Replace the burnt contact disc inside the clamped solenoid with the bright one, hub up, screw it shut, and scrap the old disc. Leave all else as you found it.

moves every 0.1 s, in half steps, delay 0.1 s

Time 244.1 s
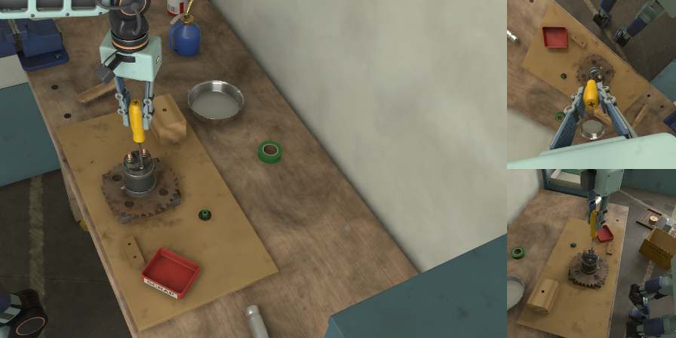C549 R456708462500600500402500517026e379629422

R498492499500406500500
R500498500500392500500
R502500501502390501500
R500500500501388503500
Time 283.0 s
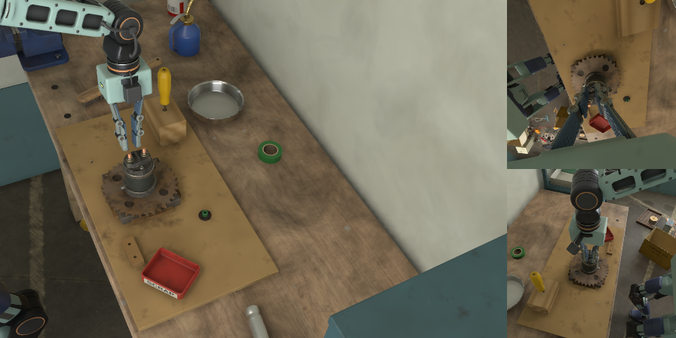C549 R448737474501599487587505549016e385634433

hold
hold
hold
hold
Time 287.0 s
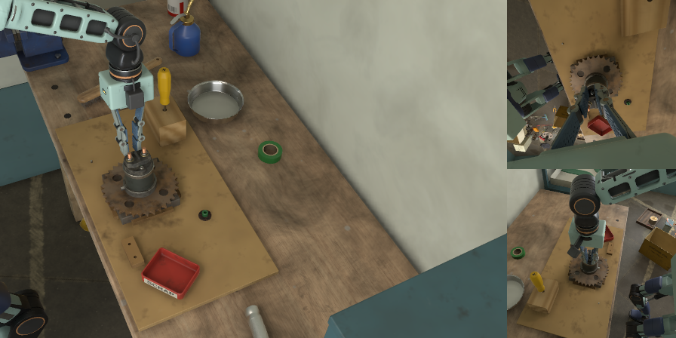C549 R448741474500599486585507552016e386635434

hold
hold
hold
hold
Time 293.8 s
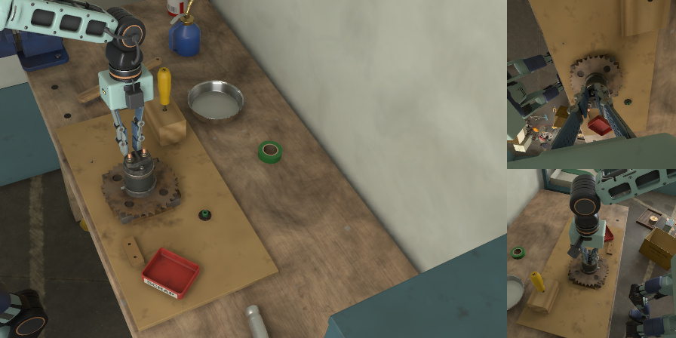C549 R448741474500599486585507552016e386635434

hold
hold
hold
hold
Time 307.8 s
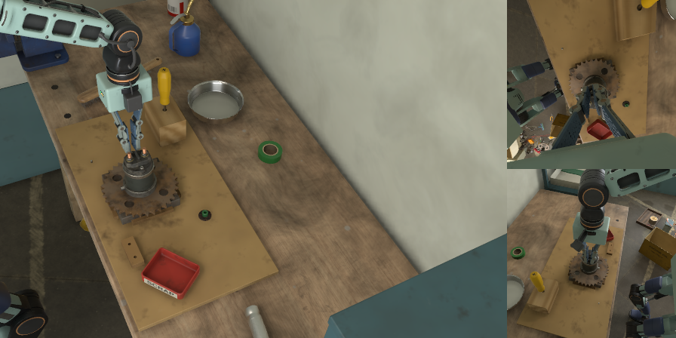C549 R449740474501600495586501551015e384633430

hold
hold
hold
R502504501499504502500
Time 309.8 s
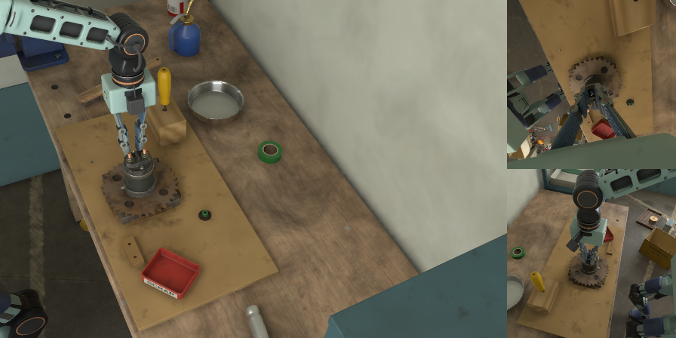C549 R449742474499600494590504544017e387634432

hold
hold
hold
hold
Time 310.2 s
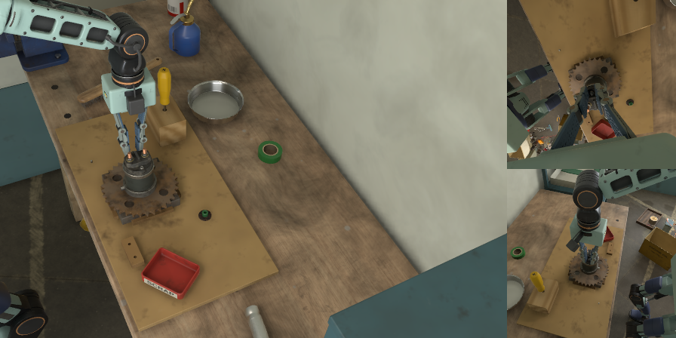C549 R449742474499600494590504544017e387634432

R500500500499500502483
hold
R500500500500500500500
hold
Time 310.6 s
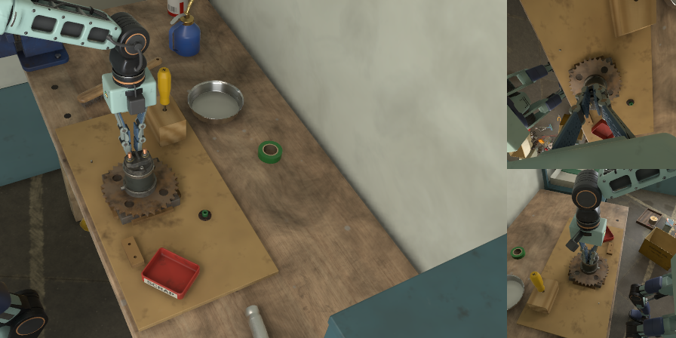C549 R449742474498600493590505544009e387634432

hold
hold
hold
hold
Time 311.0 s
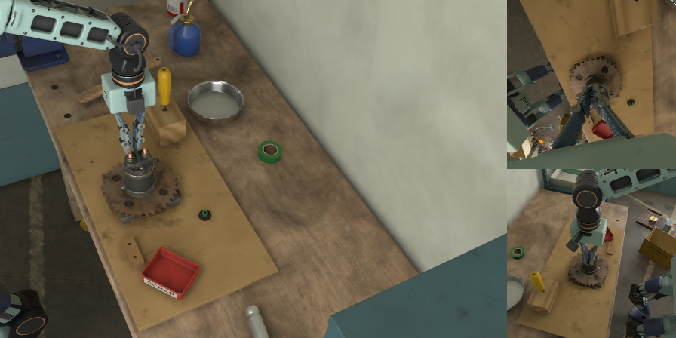C549 R449742474498600493590505544008e387634432

hold
hold
hold
hold
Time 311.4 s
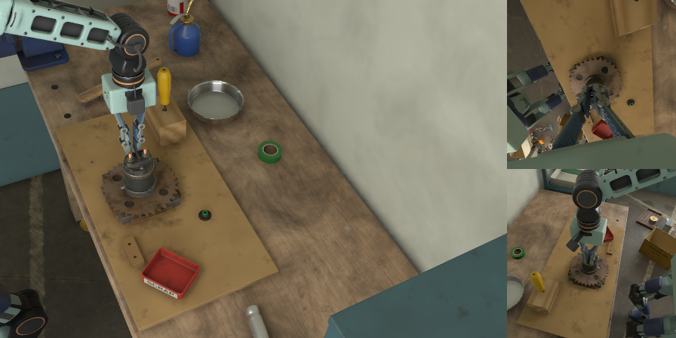C549 R449742474498600493590505544008e387634432

hold
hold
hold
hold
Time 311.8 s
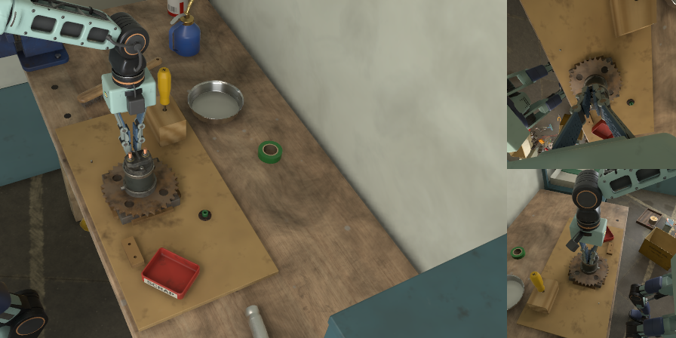C549 R449742474498600493590505544008e387634432

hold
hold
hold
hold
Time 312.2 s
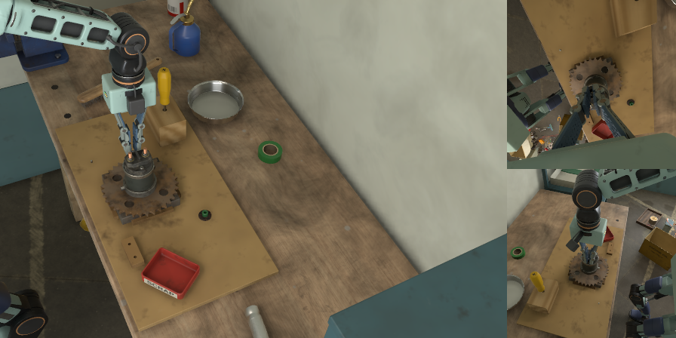C549 R449742474498600493590505544008e387634432

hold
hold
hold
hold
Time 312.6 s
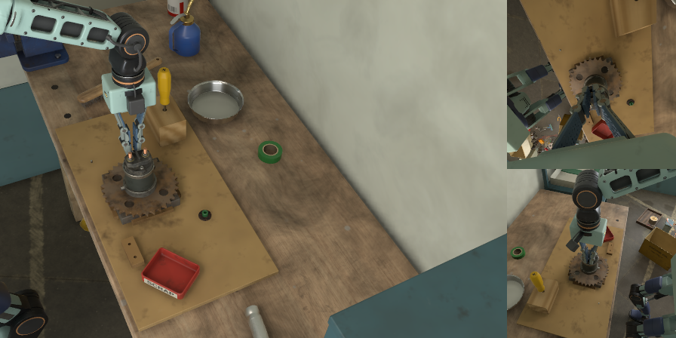C549 R449742474498600493590505544008e387634432

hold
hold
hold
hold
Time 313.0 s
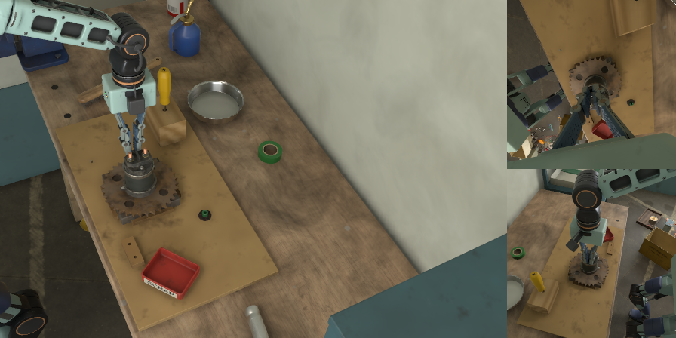C549 R449742474498600493590505544008e387634432

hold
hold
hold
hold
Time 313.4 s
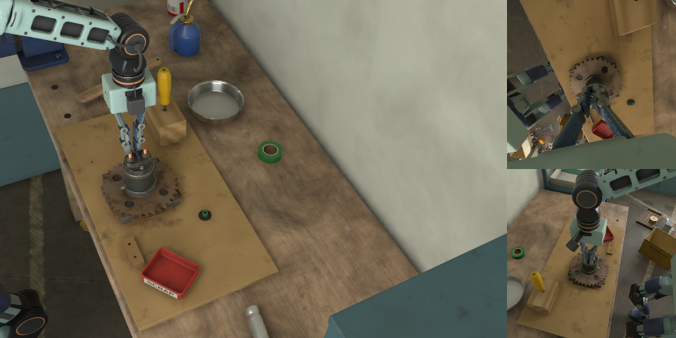C549 R449742474498600493590505544008e387634432

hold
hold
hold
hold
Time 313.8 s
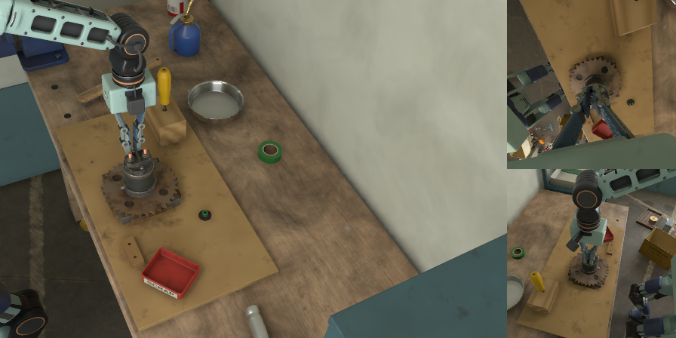C549 R449742474498600493590505544008e387634432

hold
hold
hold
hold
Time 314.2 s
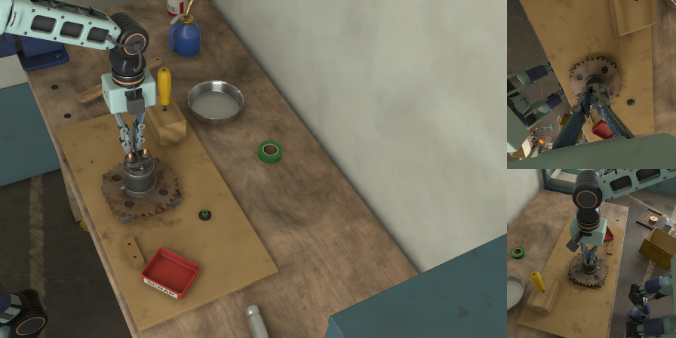C549 R449742474498600493590505544008e387634432

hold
R499498502
R499496502
R499492502
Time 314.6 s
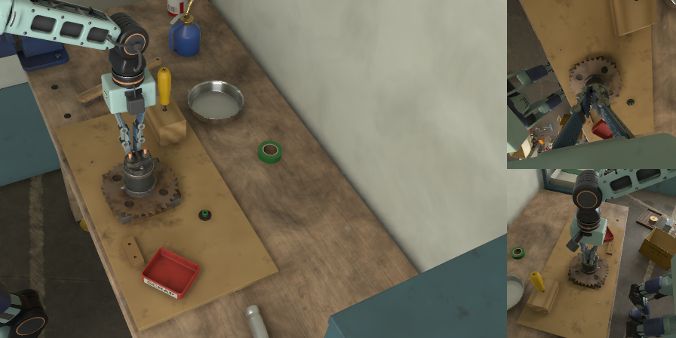C549 R449742474498600493590504544008e387634432

R499488502
R501486503
R500484504
R497500501500500500500
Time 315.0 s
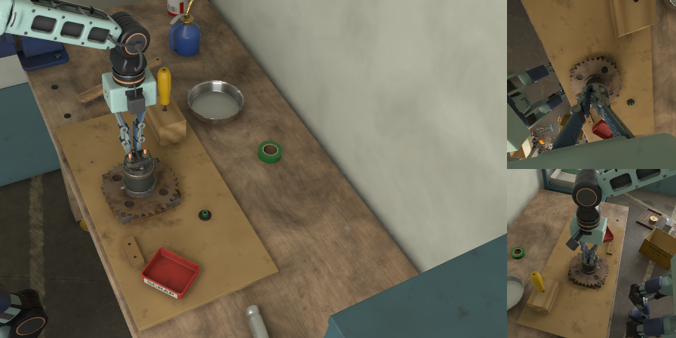C549 R449741474498600494590505544008e387634432

R497504501
hold
hold
R500500500
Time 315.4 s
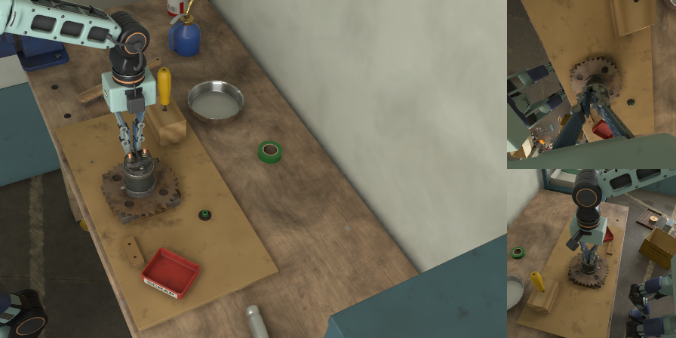C549 R449741474497600493590505544008e387634432

hold
hold
hold
hold
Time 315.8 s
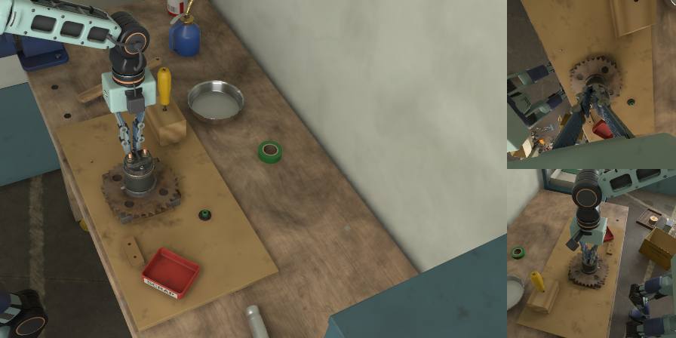C549 R449741474497600494590505544008e387634432

hold
hold
hold
hold
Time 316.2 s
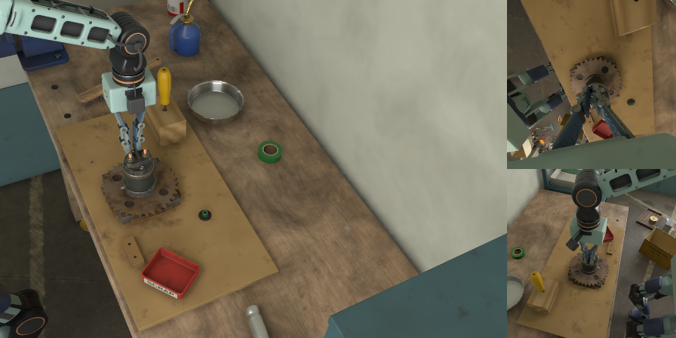C549 R449741474497600493590505544008e387634432

hold
hold
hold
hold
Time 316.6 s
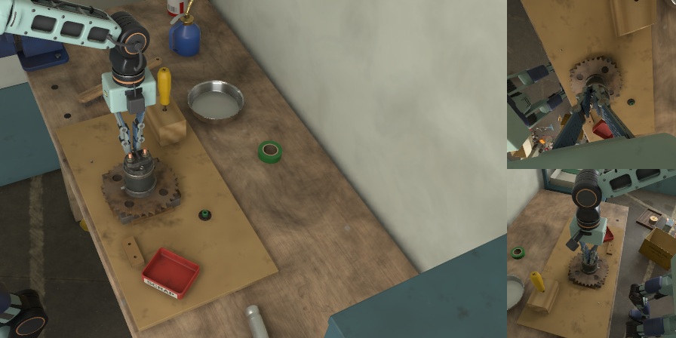C549 R449741474498600493590505543008e387634432

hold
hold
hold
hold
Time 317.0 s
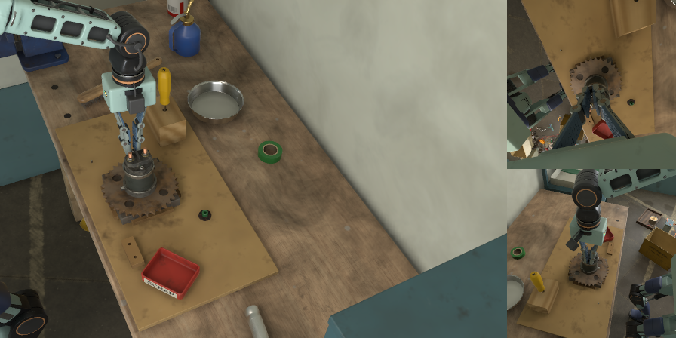C549 R449741474497600494590505543008e387634432

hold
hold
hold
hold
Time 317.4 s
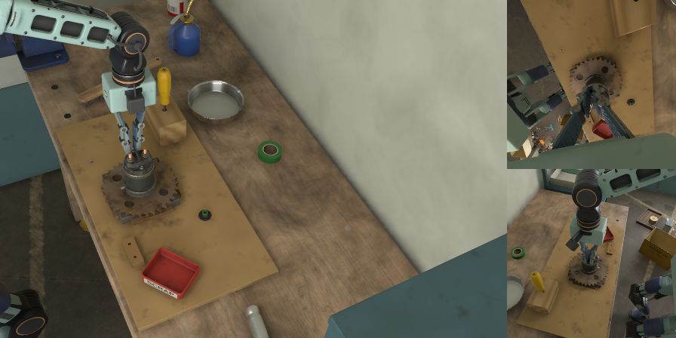C549 R449741474498600493590505543008e387634432

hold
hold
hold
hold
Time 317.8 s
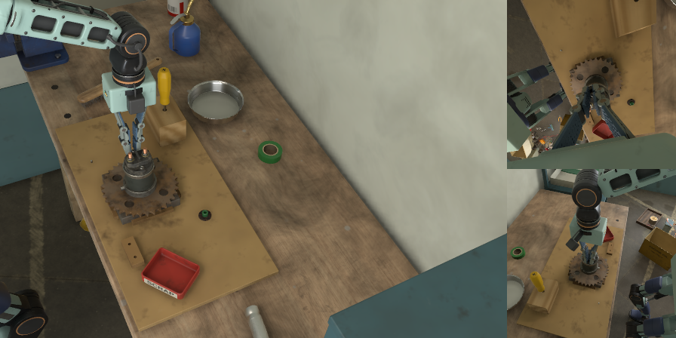C549 R449741474497600494590505543008e387634432

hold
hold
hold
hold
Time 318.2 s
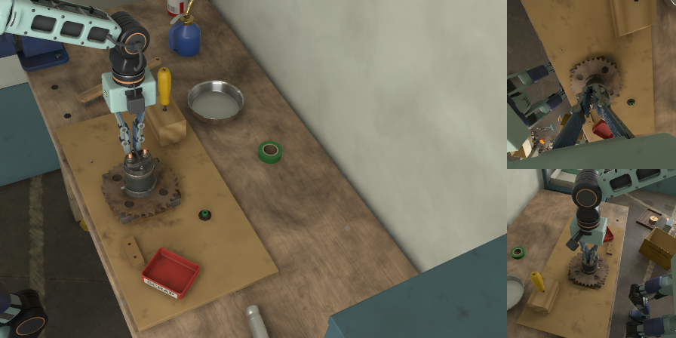C549 R449741474498600493590505543008e387634432

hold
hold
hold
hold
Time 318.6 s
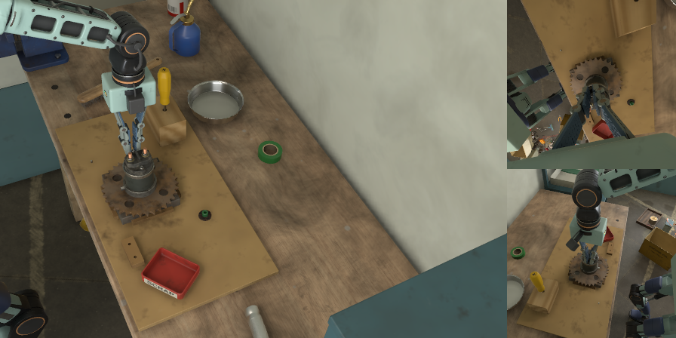C549 R449741474497600493590505543008e387634432

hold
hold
R501498503496498499500
R501498503492500499500
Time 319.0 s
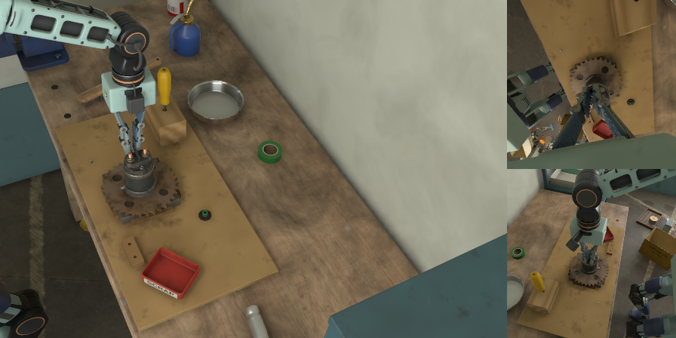C549 R449741474498600493590505544008e387634432

R500498504489500500500
R501496503489500500500
R500496504489498500500
R500496504489498500500
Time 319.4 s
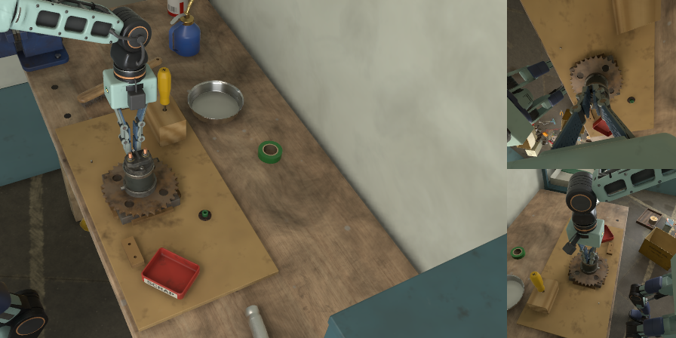C549 R449741474498599486590508543008e388636435

R500496504
hold
R499496502500500500500
R499494502
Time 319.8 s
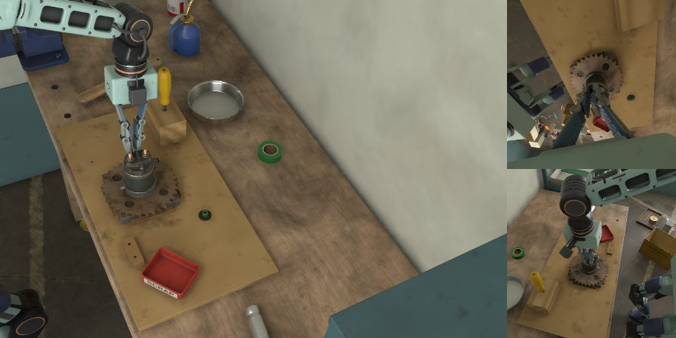C549 R449741474498598481590510543008e388637438

hold
R500500500500500500500
hold
hold
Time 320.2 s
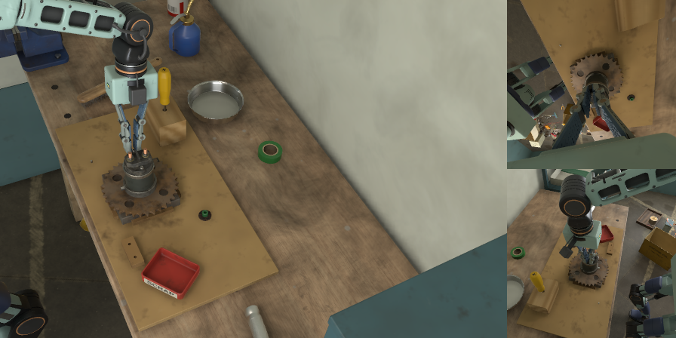C549 R449741475497598481590511543008e389637438

hold
hold
hold
hold
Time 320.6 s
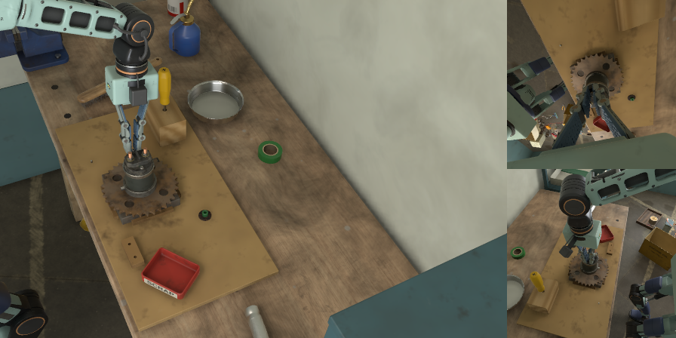C549 R449741474497598481590511543008e389637438

hold
hold
hold
hold
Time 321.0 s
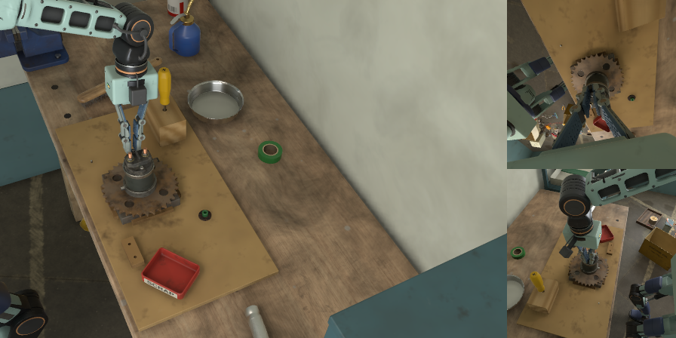C549 R449741474497598481590511543008e389637438

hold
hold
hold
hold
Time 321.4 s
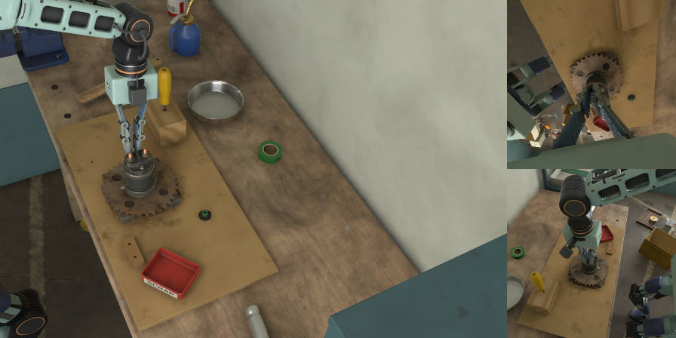C549 R449741474497598481590511543008e389637438

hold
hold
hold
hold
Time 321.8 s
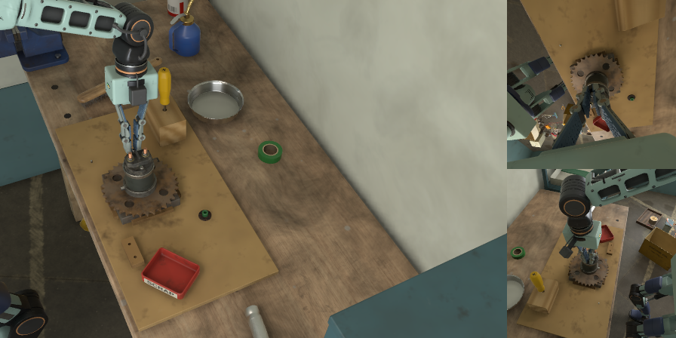C549 R449741474497598481590511543008e389637438

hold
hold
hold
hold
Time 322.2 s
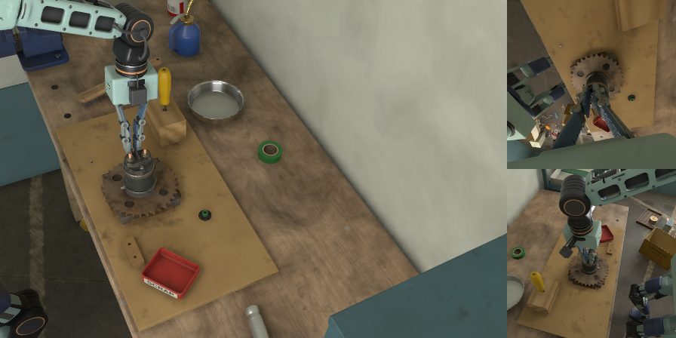C549 R449741474497598481590511543008e389637438

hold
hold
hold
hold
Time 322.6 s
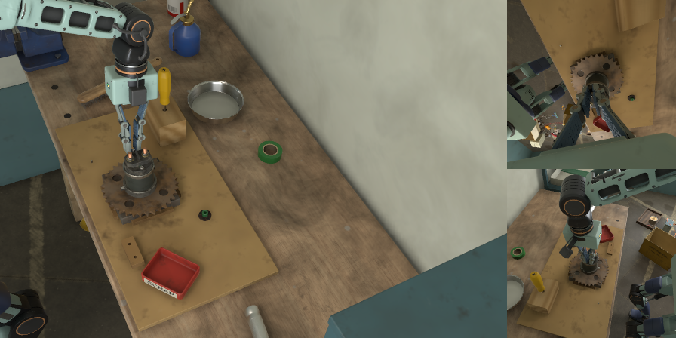C549 R449741474497598481590511543008e389637438

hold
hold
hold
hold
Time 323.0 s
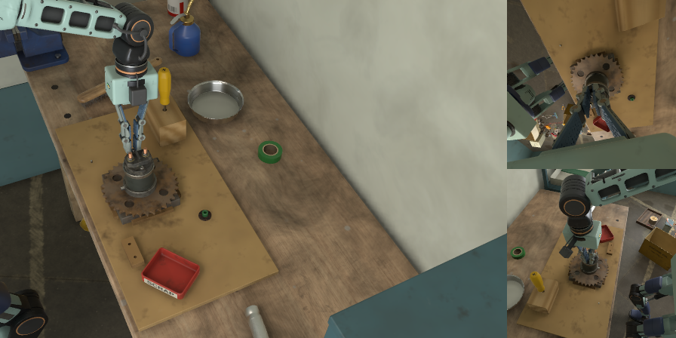C549 R449741474497598481590511543008e389637438

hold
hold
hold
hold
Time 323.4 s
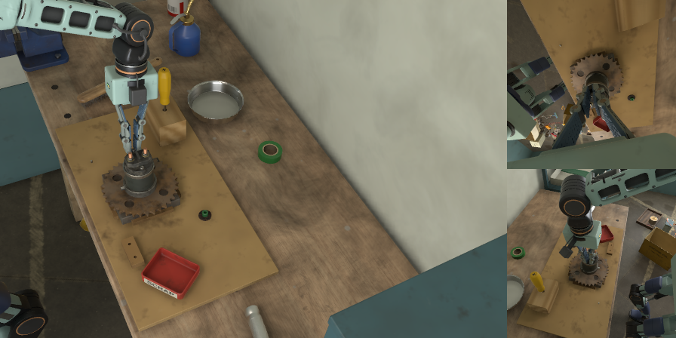C549 R449741474497598481590511543008e389637438

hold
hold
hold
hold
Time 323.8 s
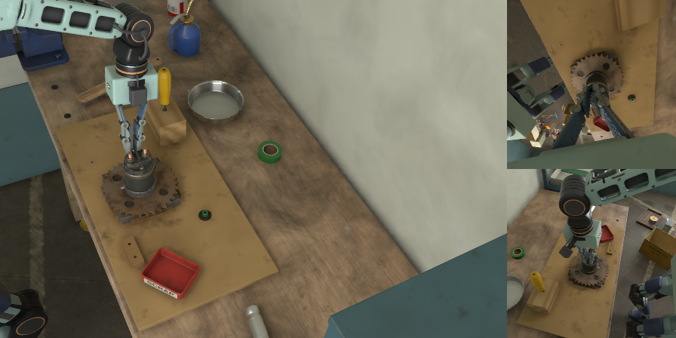C549 R449741474497598481590511543008e389637438

R499498502
hold
R501496503
hold
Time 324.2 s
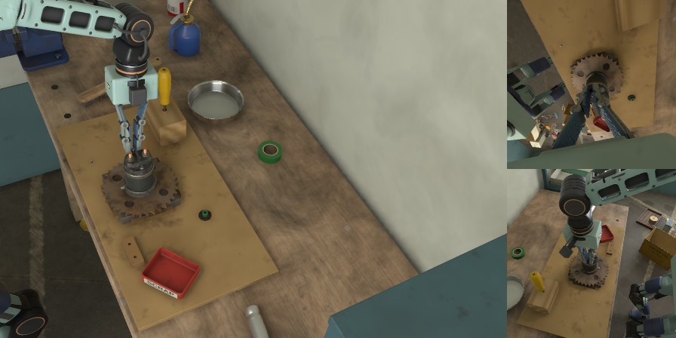C549 R449741474497598481590511543008e389637438

hold
hold
R499496502
hold
